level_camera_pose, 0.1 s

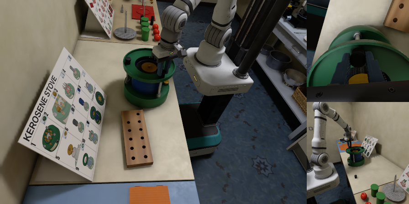R 106 511 647, 0 100 0, -84 -1 -54, 24. Base. Camera 722, 9 73 67, 99 -13 0
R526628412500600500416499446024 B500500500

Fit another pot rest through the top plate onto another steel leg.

R526629412499600500416499446000
